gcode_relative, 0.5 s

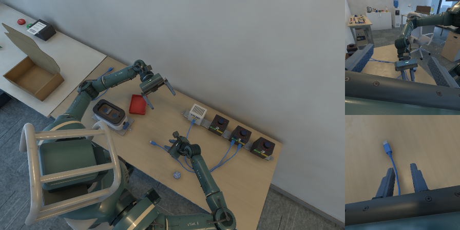R 401 -39 865, -7 64 -76, 99 12 1, 32. L 470 81 1115, -22 -97 -7, -95 23 -20, 110. Base. Camera 140 -248 1889, 35 28 -89, 69 -72 5

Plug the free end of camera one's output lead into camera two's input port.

T1 G91 G1 X-28.2 Y32.5 Z-3.9 A-0.4 B0.2 C9.6 S31.7
